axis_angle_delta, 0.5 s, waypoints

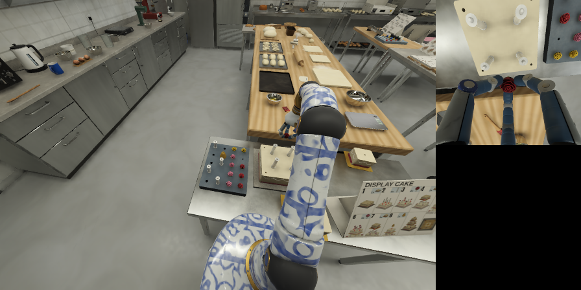R 624 -89 237, 0 1 -100, 59 81 0, 22, tips 0 -19 145, 16 10 145, -16 9 145. Base. Camera 16 165 801, 64 12 -76, 18 -98 0

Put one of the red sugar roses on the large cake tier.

position: 2.4 -9.1 -4.4; rotation: -0.03 -0.02 -1.00 15.3; gripper: 0.7; thumb: 0.0 1.7 -0.9; index: -2.1 -1.3 -1.3; middle: 2.3 -1.1 -1.3
base: 0.0 0.0 0.0
